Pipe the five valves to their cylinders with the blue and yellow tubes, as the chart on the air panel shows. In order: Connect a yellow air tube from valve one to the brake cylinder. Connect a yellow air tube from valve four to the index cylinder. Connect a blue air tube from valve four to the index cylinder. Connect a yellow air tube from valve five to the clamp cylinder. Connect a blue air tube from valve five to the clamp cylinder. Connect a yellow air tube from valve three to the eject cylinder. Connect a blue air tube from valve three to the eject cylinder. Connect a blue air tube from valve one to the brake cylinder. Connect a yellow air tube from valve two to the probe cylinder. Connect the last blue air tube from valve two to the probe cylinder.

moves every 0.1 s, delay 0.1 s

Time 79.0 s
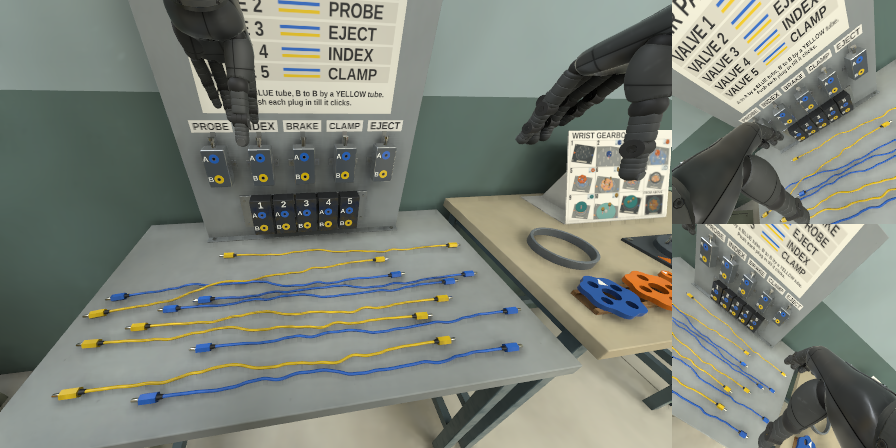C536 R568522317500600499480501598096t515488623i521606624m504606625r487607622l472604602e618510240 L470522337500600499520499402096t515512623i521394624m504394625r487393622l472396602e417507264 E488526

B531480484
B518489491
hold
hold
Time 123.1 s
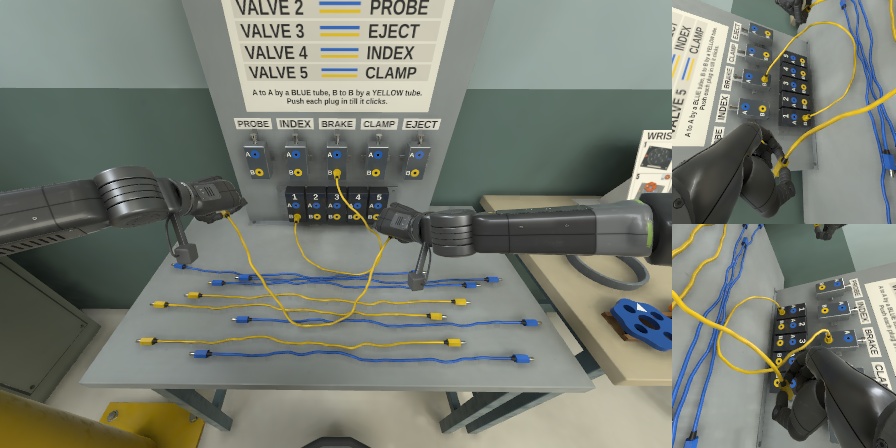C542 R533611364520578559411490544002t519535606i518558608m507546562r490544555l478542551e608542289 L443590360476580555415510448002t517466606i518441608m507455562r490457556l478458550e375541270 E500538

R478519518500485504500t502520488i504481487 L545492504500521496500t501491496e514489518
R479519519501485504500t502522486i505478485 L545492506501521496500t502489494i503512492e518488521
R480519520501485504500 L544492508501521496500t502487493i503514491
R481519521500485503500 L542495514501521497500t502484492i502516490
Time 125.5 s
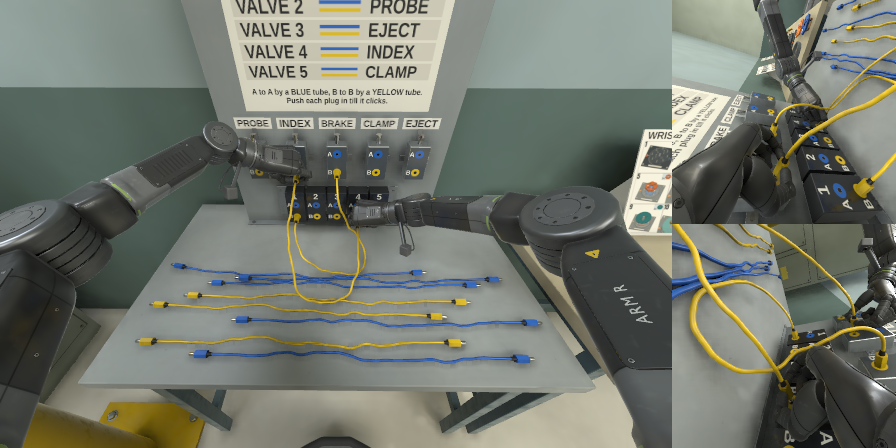C542 R517629394480577561402479494003t518534607i518558609m507545562r490544555l477542551e578558306 L475590395523579557403520510003t518466606i519442607m507454562r489457555l478458550e409559303 E500538

R500498503 L500498502
R500497503 L500497502
R501498503 L500497504
R501498505501499500500t501513493i503487492 L499497505500501499500
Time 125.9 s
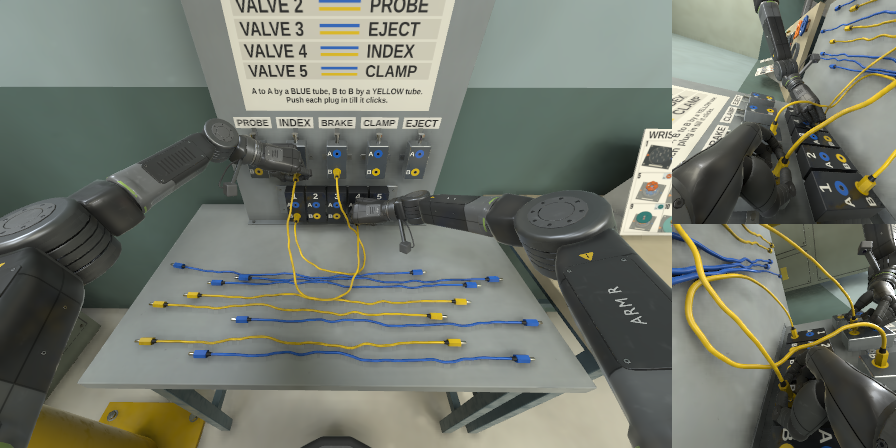C542 R516629395480576561402479494003t518534607i518558609m507545562r490544555l477542551e577559307 L474590397522580556403520511003t518466606i519442607m507454562r489457555l478458550e411559304 E500538

R502498507501498500500t501515492i503485491 L499497506501502499500
R502498508t501517490i503483489 L498498506t501490495i502511494r500500501l500500501
Rt501519489i502482488 L498499505501501500500t500487493i502513492
R501499504500500500500t501521487i503480486l501500500 L499499503t500485492i502515491
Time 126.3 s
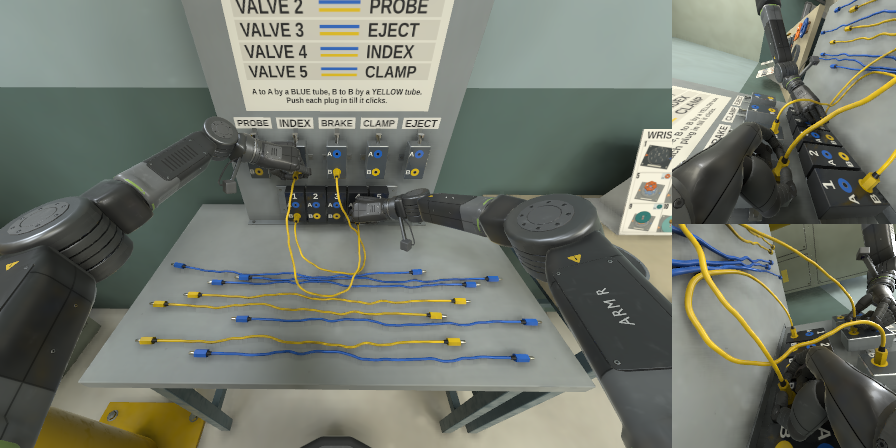C542 R517629397479576562403479491002t519534606i519558608m507545562r490544555l478542550e575561308 L474589399525579557403520514003t519466606i521442607m507454562r490457556l478458551e414559306 E500538

Rt502523485i504478484 Lt500483491i501517489
Lt501481489i502519487
Rt502523486 L500499503t502480488
hold
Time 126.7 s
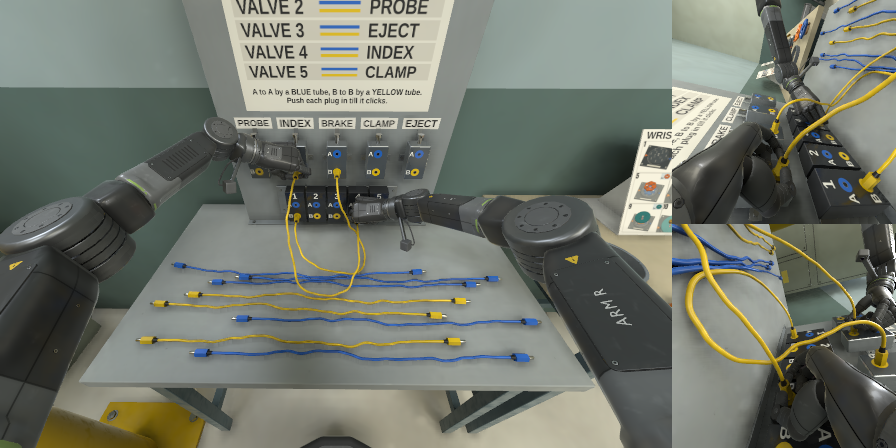C542 R516629398478575562403479491002t519535606i518558608m507545562r490544555l478542550e575562308 L474589399525578557403521514003t519466606i519441607m507454562r490457556l478458551e414560306 E500538

Li504520486
hold
hold
hold
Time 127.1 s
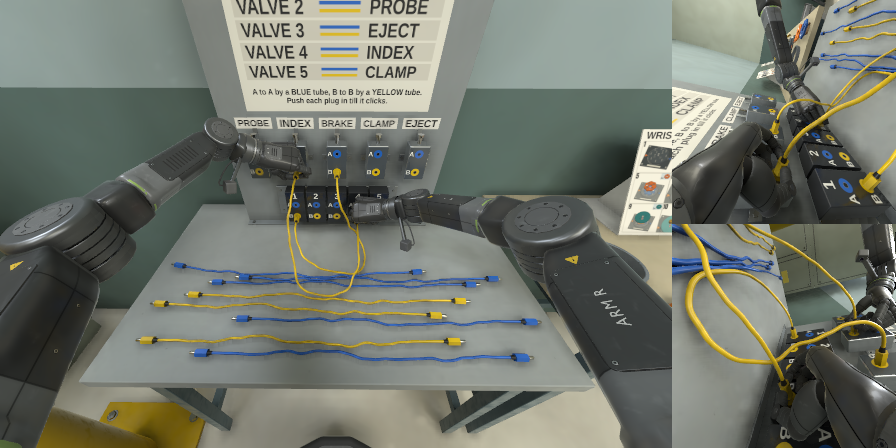C542 R516629398478575562403479491002t519535606i518558608m507545562r490544555l478542550e575562309 L474589399525578557403521514003t519466606i518441607m507454562r490457556l478458550e414560306 E500538

R502498503t501513493i503487492 L500499502t500489494i502512493e502494501
R502498501t500501500i500498500 L500499501t500499500i500502500
R502498500t500499500i500501500 Lt500501500i500499500
R502499499t500498500i500501500 L500499499t500502500i500499500
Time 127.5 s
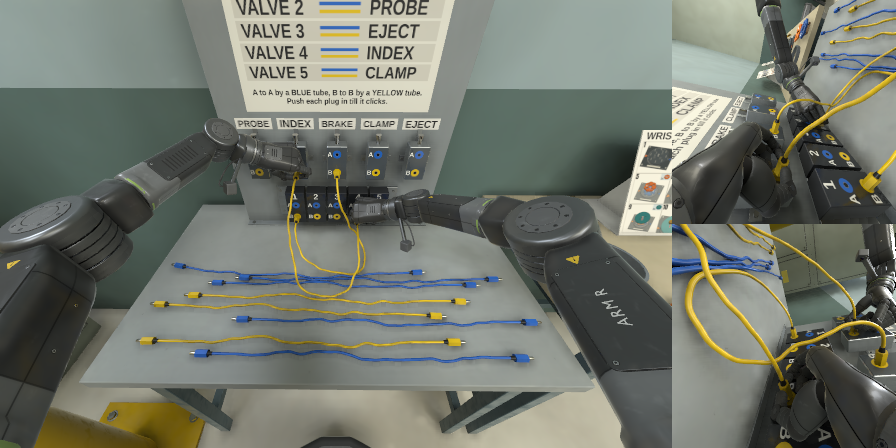C542 R517629397478575562403480491004t519533607i518559609m507545562r490544555l478542550e575561308 L474589399525578557403521514004t519467606i518440608m507454562r490457556l478458551e414559306 E500538

R501499495t500498499i500502499 L501499495t500502500i500498499
R501498491t500498500i500502500 L501499491
R501498487t500498500i500502500 L501499488
R501497486t500499500m500500501 L500498487
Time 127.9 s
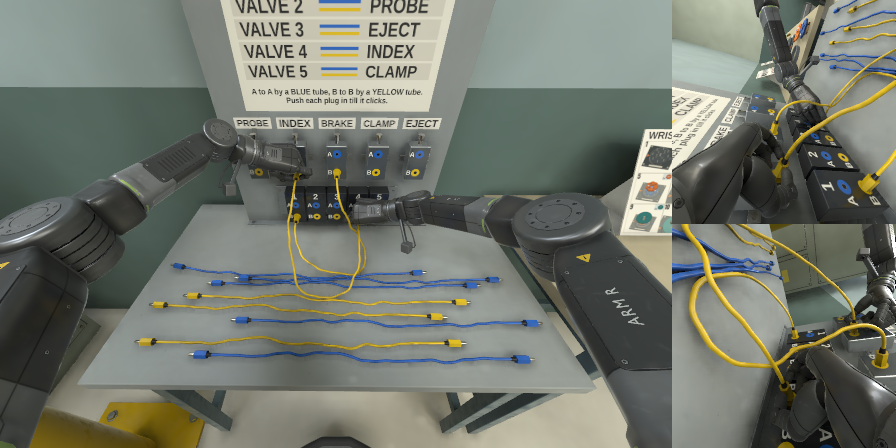C542 R517629394479576562402480492008t519531606i518562609m507545562r490544555l478542550e579559306 L474590396524579557403521513007t519469606i518439607m507454562r490457556l478458551e410558303 E500538

R500498490t500501500i500501500m500499503r500498502l501498502 L500498490
R500498495t499501500i500501499m500498507r500499503l500499503 Li500499501m500501502r500501501l500501501
Ri500500499m500498508r500498507l501498506 Lt499500500m500501505r500502504l501502503
Rt499500500m500499507r500499504l500499503 Lm500501506r500502506l501502506
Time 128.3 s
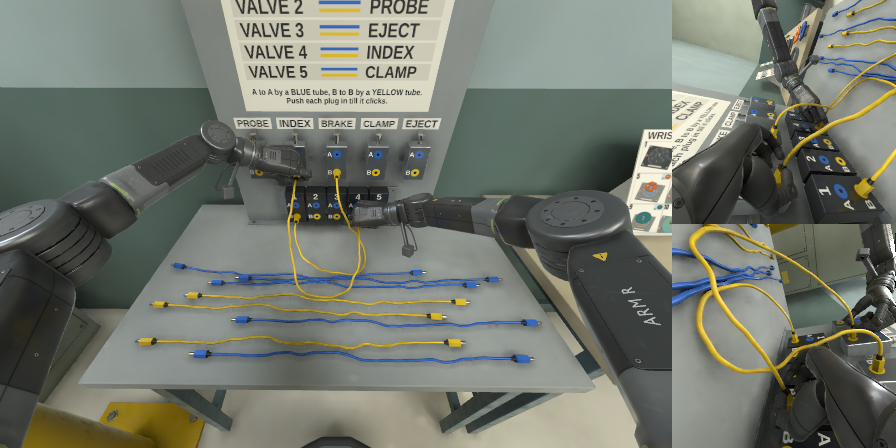C542 R517629392479576561402480492007t518531606i518563608m507543570r490541561l479540555e581558306 L474590394524579557403520513007t519469606i518438608m507456566r490458559l478460553e408558302 E500538

Rt499500500r500497504l501498503 Lt499500500m500500506r500501503l501500504
Rm500501502r500498503l500499503 Lm500500506r500500502l500500502
Rm500501502r500500504 L500498498m499501505r500500502l500500502
R500498498 L499498497
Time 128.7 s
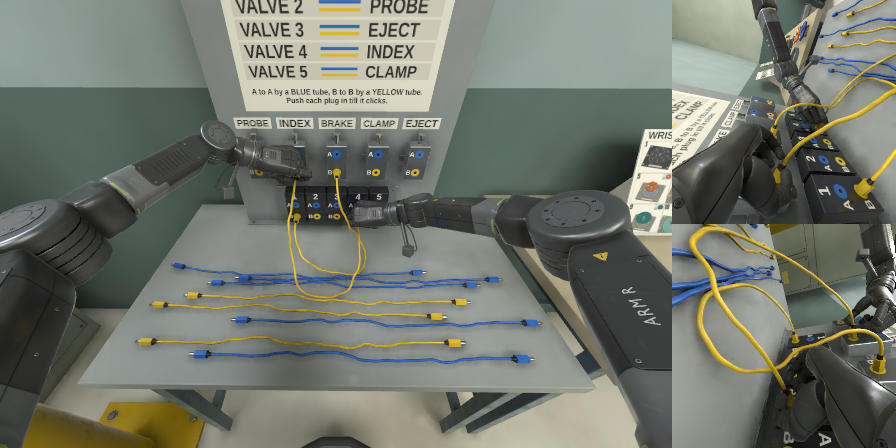C542 R517629392479576561402480492007t518531606i518563608m507544574r490540565l479539558e581558306 L474589394524579556403520513006t518469606i518438608m506456573r490459563l478460557e408558302 E500538

Rl500500501 Lr500500502
Lr500500502l501500501
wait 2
Lr500501501l500501501
Rt500505500i500495500 L501499499t499495500i500505500
R499499499
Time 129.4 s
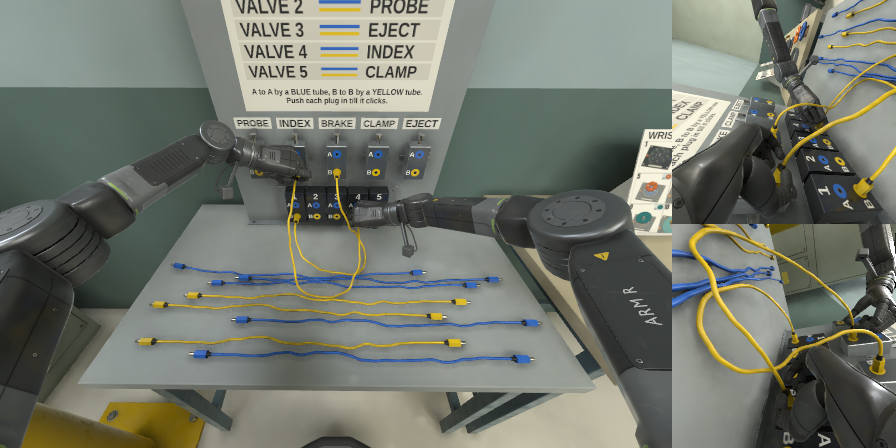C542 R517629392479576561402480492007t518531606i518563608m507544574r490540566l478539559e581558306 L474589394524579556403520513006t518468606i518438608m506457574r490459566l479461559e408558302 E500538

Ri501495500 L502499499t500496500i501505500
Ri501495500 Li501505500
R500498500t500496500i501495500 L501499500t500504500i500505500
R500498503i500497500 L500499503t500503500i500501499
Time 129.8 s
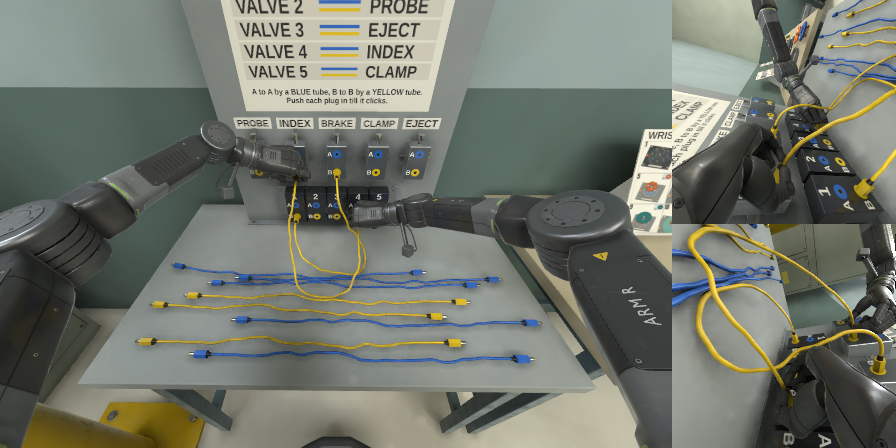C542 R516629392479576561402479492000t518535607i519555608m507544574r490540566l478539559e581558306 L475589394524579556403520513000t518465606i519445609m506457574r490460566l478461559e408558302 E500538

R501498507t500507496i501493496m500500498r500500499 L499499506t501492496i502508495m500500499r500500499l501500499
R502498509t501517491i503486490m500500497r500500497l501501498 L498499508t501483491i503515489m501500497r500500497l501500497
R503498512t502523486i505481485m500500497 L498500510t501478487i504520485
R504498515t501523486m500500497r500500497l501501497 L498501512m500500497r500500497l501500497
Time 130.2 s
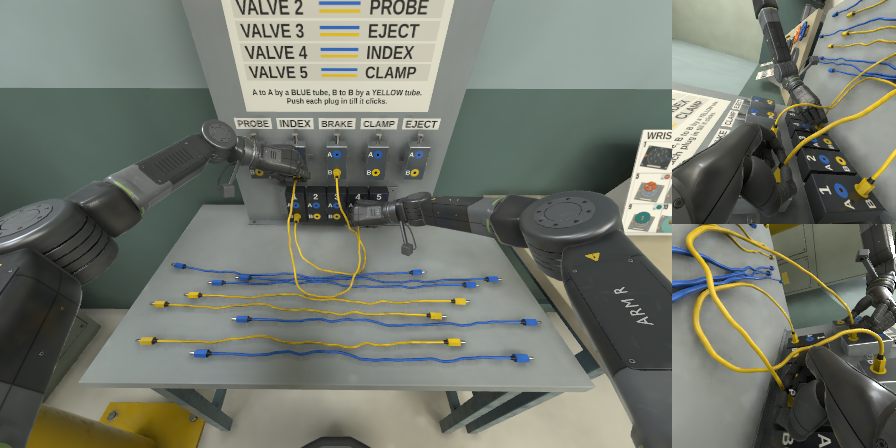C542 R516628394478576561403479491000t520535606i519554608m507544572r490541564l479539558e578559308 L474589396525579556403521514000t520464606i520445608m506457572r490460564l479461558e411559305 E500538

R505499516m500500497r500500497 L498501514m500500497r500500497l501499497
R505499516m500500497l500500498 L497500515i504520486m500500497
R506498515m500500497r500500497l500500498 L497500514t501481488m500500497r500500497l500500498
Lm500500497l500500498
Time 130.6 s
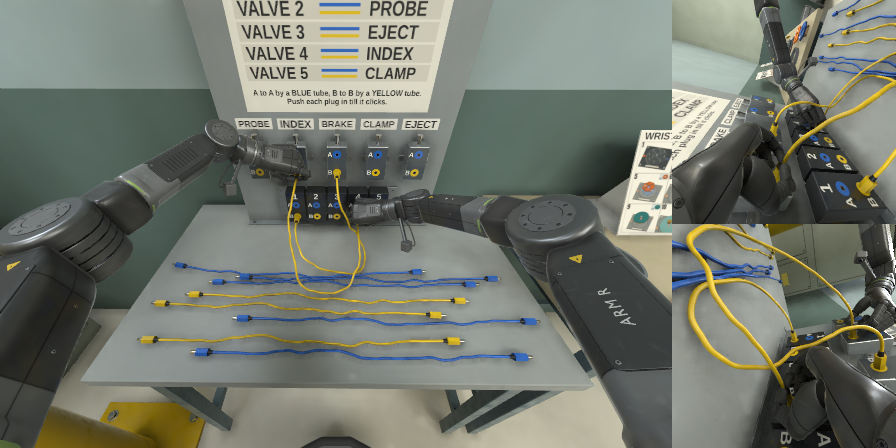C542 R516629397477576560403479490000t521536605i519554607m507544568r490540561l479540555e575561310 L475590399525579556403521514000t520462604i519445607m507457568r490460560l479460554e415560307 E500538

Rm500500497r500501497l500501498 Lm500500497r500499497
hold
Rt500521487m500500497r500501498l500501498 Lm500499498l500499499
hold
R506498514i504481487 L496500511m500499499r500499499
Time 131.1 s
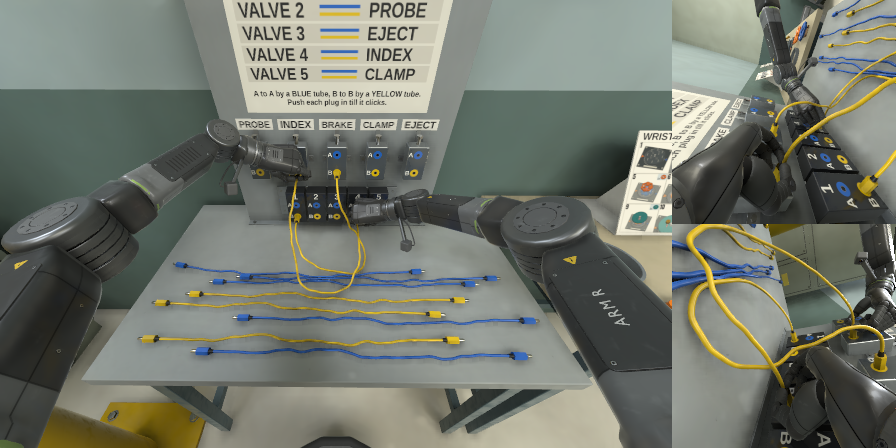C542 R516629397477576561403479490000t521537605i519554607m507544564r490542557l478541552e574562310 L475590399525579556403521515000t520462604i519445607m506456564r490459557l478460552e415560308 E500538

R506498511t499514493i503487492m500500501r499500501l500500501 L496500508t499488494i502513491m500500502r500500501l500500501
R506498507t497502499i500501498m499500506r500499502l500499503 L496500505t498500500i500500498m500500506r500502503
R506498503t496493502i498511501m499499509r500499506l501498507 L496501502t497509502i498489501r500501506l500501505
R506497499t496490502i498512501m500500508l500499504 L497499498500499500500t497512504i498488502m500500506
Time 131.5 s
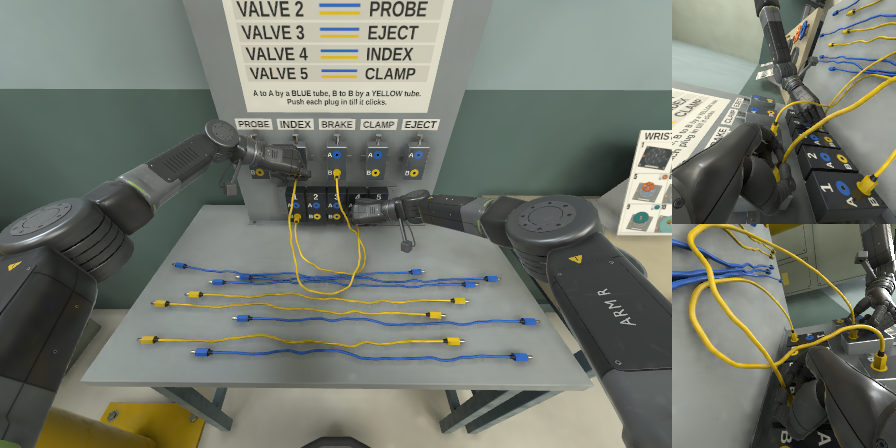C542 R517629396478576561403480491000t521537604i519558605m506544569r490541560l478540555e577561308 L474590398525579556403520514000t520463603i519442606m507456569r490460560l478460554e413560306 E500538

R505491493t496488503i498512502m500500505 L496494494t496512504i497488502m500500505r500500504
R504484488i498509502r500500502l500500502 L497488490t498506501i497491502m500501504l500500502
R505477479t500499500i500503501r500500502 L496483483t500501499i499498500r500500502e482489491
R505472470i500498500r500500502 L495481476i500502500r500500502l501500502
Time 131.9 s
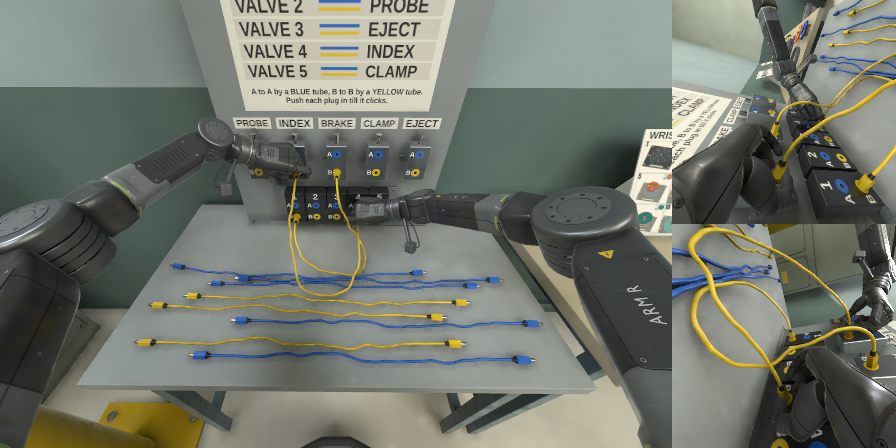C542 R518624390479576562402480492016t517526607i517570608m506543574r490540564l478539559e584554304 L473587393524579556403521513015t517474607i517430608m507457574r490460565l478461558e407557301 E500538

R504469461r500500502 L494486467
R502469455 L495493460500499500500i500502500
R501469452i500499500 L496500456500493502500e464489474
R500468450 L496501455500487503500e465476470
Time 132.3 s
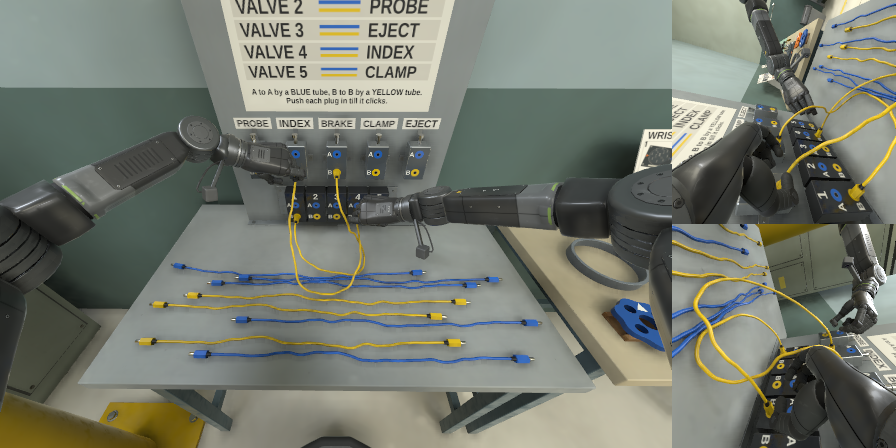C542 R519613375479576562402480492013t517527607i517567608m506543574r490540566l478539559e597542297 L470584380522579557402520510013t517473606i517433608m507457574r490460566l479461559e394554293 E500538

R501468451499501500500 L493502454500484503500
R501470454499504500500 L489503455500484503500
R503477463499510498500 L480505461500484503500
R504483470499516497500 L472506468500483503500
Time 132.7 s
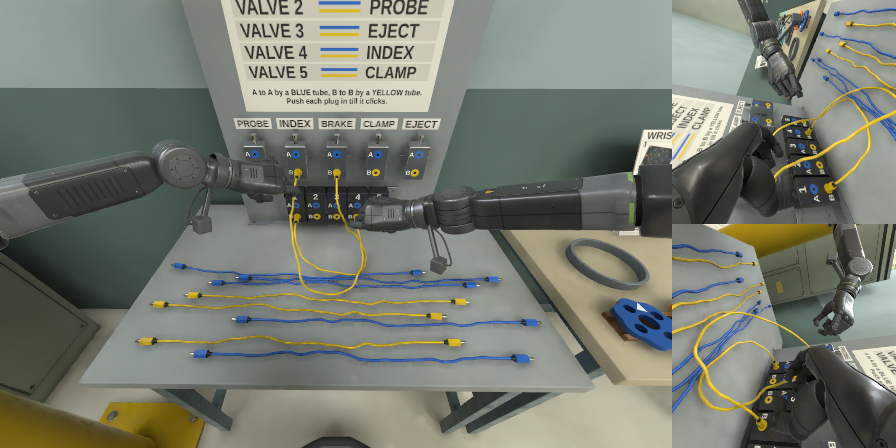C542 R520602358483576563402480498013t517527607i517567608m506543574r490540566l478539559e605531288 L465586364505579561402515489013t517473606i517433608m507457574r490460566l479461559e382543281 E500538

R508489476499520497500 L464509478500482503500
R511492478499521497500 L460511486500482503500
R517495482499521497500 L458514493500482503500e486505479
R520500486499520496500e510506494 L459515497500483503500e488507482
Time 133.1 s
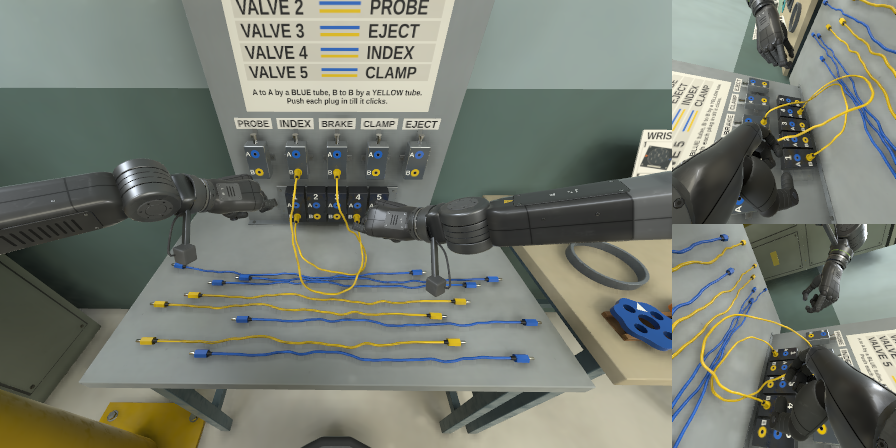C542 R525598350503577564404484524013t517527607i517567608m506543574r490540566l478539559e608527284 L450590358488579560407512466013t517473606i517433608m507457574r490460566l479461559e375543271 E500538

R523505491499520496500e511519498 L459517500500483504500
R525510495499520496500e510524501 L459519502500482504500
R524512500500521496500e504519505 L460520503500482504500
R523513503500521496500 L460519503500482504500
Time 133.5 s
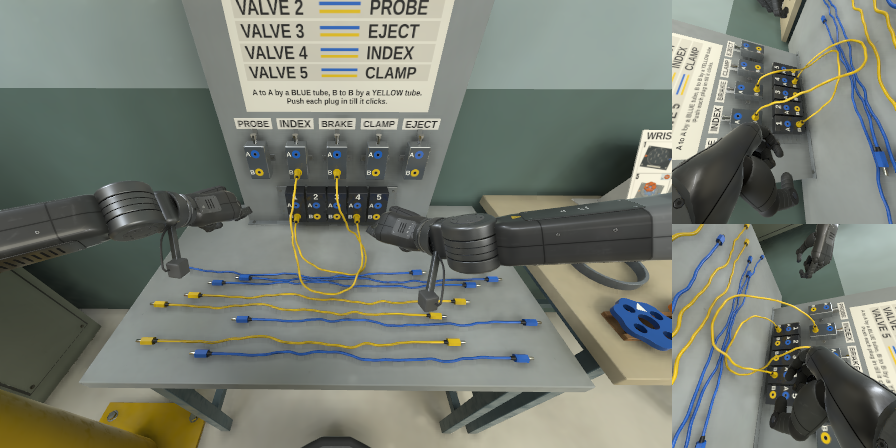C542 R535602348524577559414489550013t517527607i517567608m506543574r490540566l478539559e612534283 L433597359471578556417508445013t517473606i517433608m507457574r490460566l479461559e371547266 E500538

R521514504500521496500 L460520503500483504500
R520515506500521497500 L460520503500483504500
R519516507499520497500 L461520503501483504500
R519516508499521496500 L461519503501482504500
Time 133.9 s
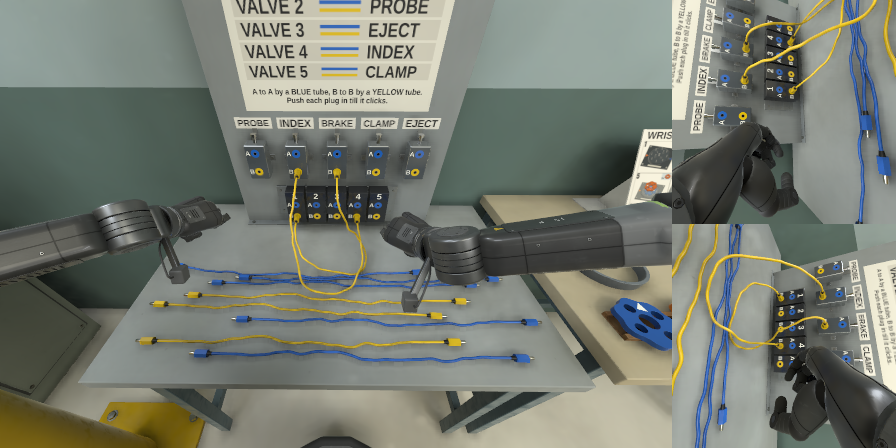C542 R544608349542576549430493572013t517527607i517567608m506543574r490540566l478539559e609538288 L417606360455576547431504428013t517473606i517433608m507457574r490460566l479461559e370551264 E500538

R519516508499521496500e482506517 L461519503501483504500
R518517508500521496500e480506517 L461519503500483504500e500504501
R517517508500520496500 L461521503500483504500e501504503
R516518507500520496500 L463521503500483504500e503506507
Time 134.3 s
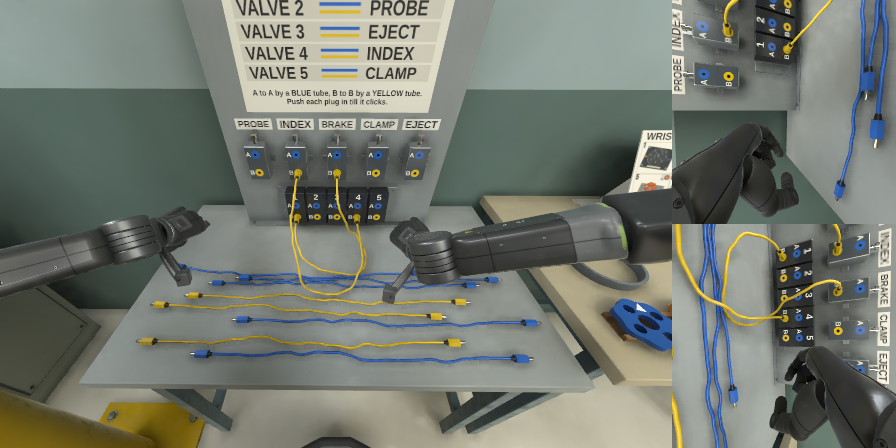C542 R551615353558574534453497588013t517527607i517567608m506543574r490540566l478539559e602541295 L401614361442573535449502414013t517473606i517433608m507457574r490460566l479461559e370554264 E500538

R516519507500521497500 L465522502501483503500
R515520506500521497500 L470523502501485503500
R513521505499520497500 L478524501501486503500
R510522504499519496500 L486524501500488503500
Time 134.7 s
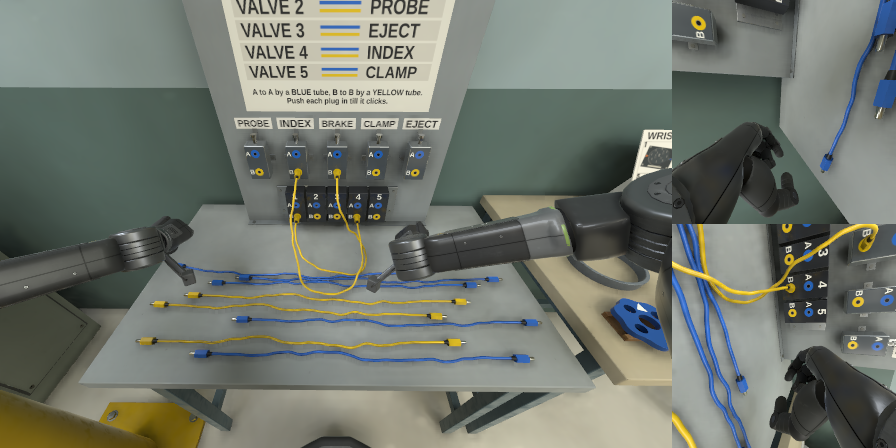C542 R557623354568572516479499598013t517527607i517567608m506543574r490540566l478539559e594547300 L388623362433571523469501405013t517473606i517433608m507457574r490460566l479461559e372558268 E500538

R506523502500516497500e479517512 L493522500500492502500
R503522501500511498500e481516510 L498519499500496501500
R502514499500506499500 L500511498500498501500
hold
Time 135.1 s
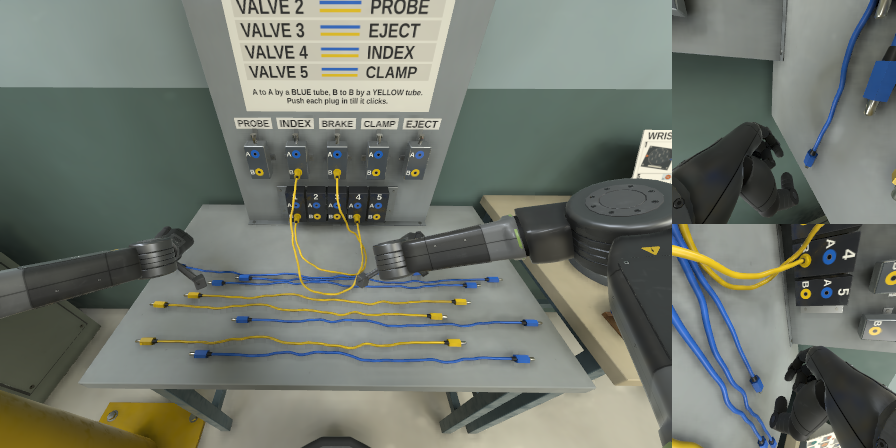C542 R559631354572570503495500600013t517527607i517567608m506543574r490540566l478539559e588553304 L386631361430570517476500403013t517473606i517433608m507457574r490460566l479461559e374561271 E500538

R501499499
hold
hold
L501499500
hold
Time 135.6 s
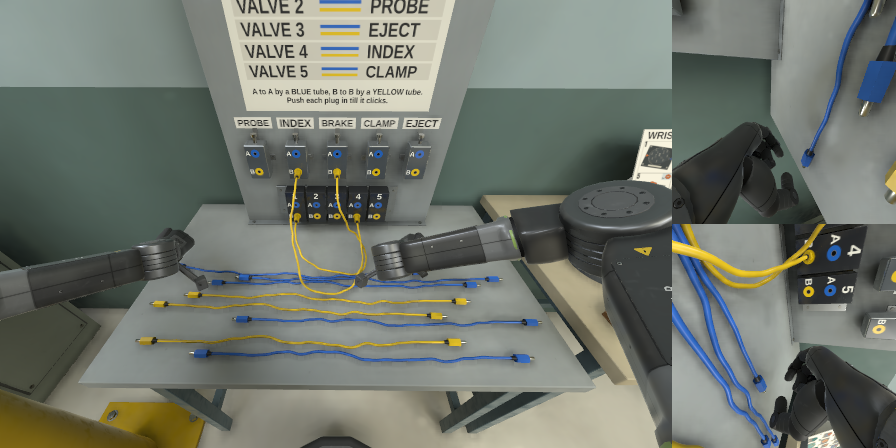C542 R559631355572569503496500600013t517527607i517567608m506543574r490540566l478539559e587553304 L386631361430569517477500403013t517473606i517433608m507457574r490460566l479461559e374561271 E500538

R501500500
hold
hold
hold
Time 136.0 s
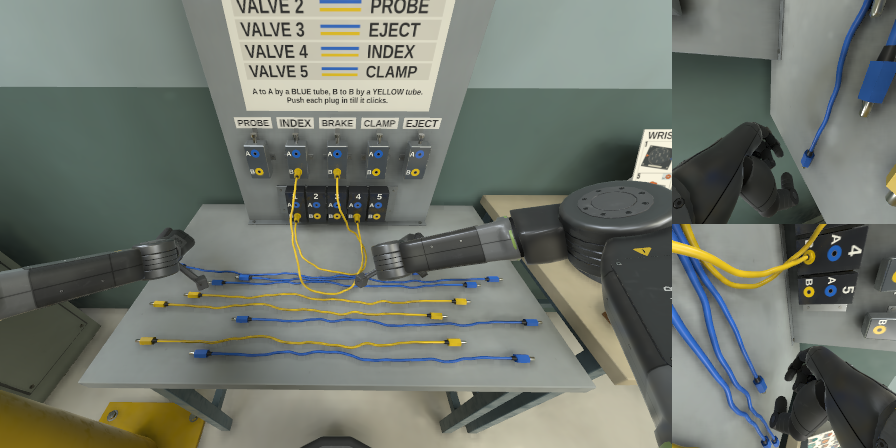C542 R559631355572569503496500600013t517527607i517567608m506543574r490540566l478539559e587553304 L386631362430569517477500403013t517473606i517433608m507457574r490460566l479461559e374561271 E500538

R501505500 L501500499
R501511501 L501502499
R501516501500499500500 L502504499
R501516501 L502504499
R501514500 L502504499500499500500
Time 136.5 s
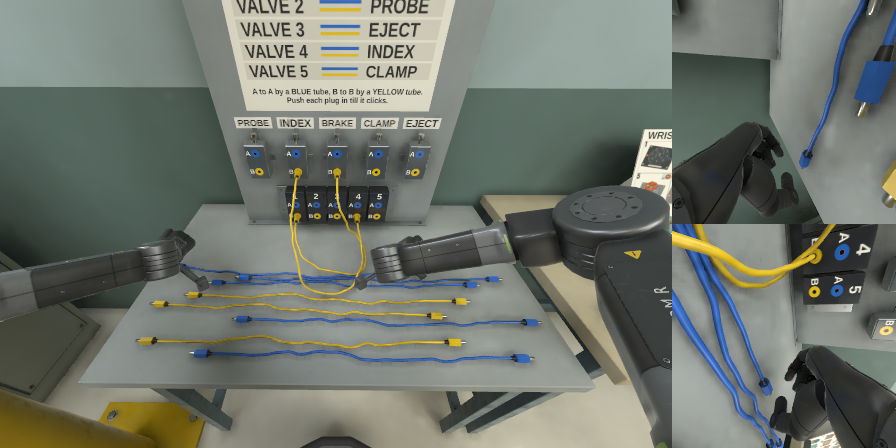C542 R559637356572569504495500600013t517527607i517567608m506543574r490540566l478539559e586557304 L386633361430569517477500403013t517473606i517433608m507457574r490460566l479461559e375562272 E500538

R501511500500499500500 L501505499
R500506502500496500500 L502508500
R500503504501494500500 L502512499501499500500e505503507
R500503502500495501500e507506497 L502515499
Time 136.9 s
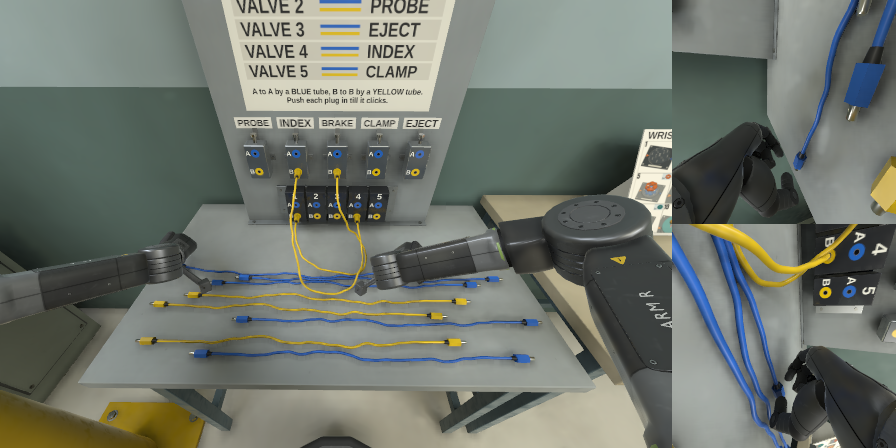C542 R559640356572569506492500600013t517527607i517567608m506543574r490540566l478539559e586559304 L386636362430570516478500403013t517473606i517433608m507457574r490460566l479461559e376563274 E500538

R501504500 L501514499
R502506499 L501512499
R501504500501500500500 L501507499500500500500
L501504499
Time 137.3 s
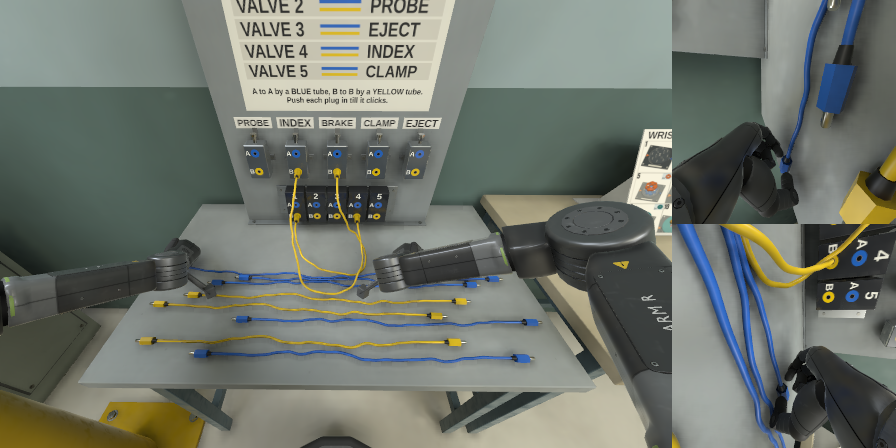C542 R559642357571570508489501599013t517527607i517567608m506543574r490540566l478539559e587561304 L387641362430570516479500402013t517473606i517433608m507457574r490460566l479461559e377565275 E500538

hold
hold
Rt501503500i500497500 Lt500498501i500503500
Rt501505500i500495500 Lt501496500i501505500
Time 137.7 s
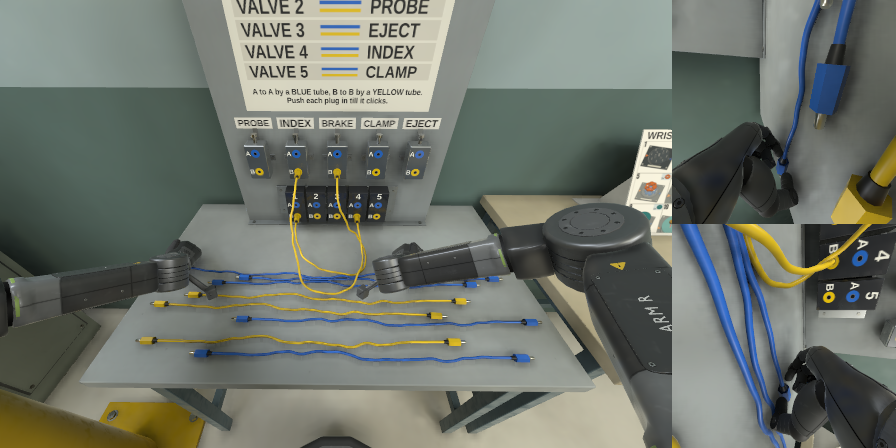C542 R559642357571570508489500599013t516527607i517567608m506543574r490540566l478539559e587561304 L387642362430570516479500402013t517473606i517434608m507457574r490460566l479461559e377565276 E500538

hold
Ri500495500 Lt501497500i501505500
Ri500495500 Lt500498500i500505500
Rt501502500i500495500 Lt500498500i500505500
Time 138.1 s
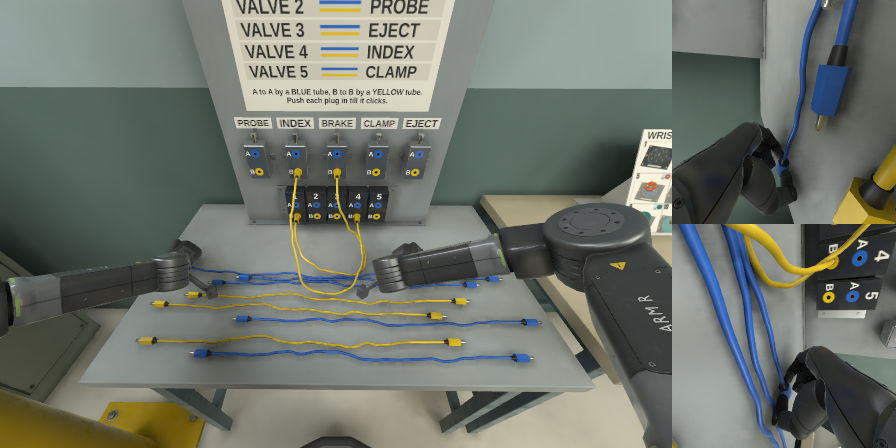C542 R559642358571570508489500599006t516531607i518561608m506543574r490540566l478539559e587561304 L387642362430570516478501402006t517469606i518439608m507457574r490460566l479461559e377565276 E500538

Rt501503500i500495500 Lt500499500i500501500
R501502498t502503498i501496498 Lt501494497i501507496m500500499r500499499l500500499
Rt503513493i503487493m500500497r500500497l501500498 Lt502485492i503515491m500500497r500500497l500500497
Rt503521488i504480487 Lt503480488i504520487
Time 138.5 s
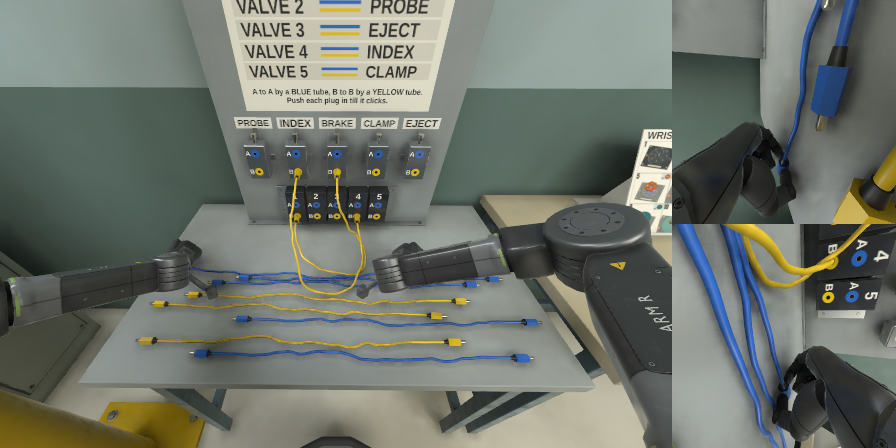C542 R559642358571569508489499599004t517533606i520559607m506543572r490540564l479539558e587561304 L387642362430570516479501402003t517467605i520441607m507457572r490460564l479460557e377565276 E500538

Rt504522487i504479486m500500497r500500497l501500497 Lt503481489m500500497r500500497l501500498
Rm500500497r500500497 Lt503480489i503520488m500500497r500500497l501499498
Rt503521488m500500497l500500498 Li503520488m500500497r500500497l501499498
Rm500500497r500500497l500500498 Lm500500497r500500497l500500498
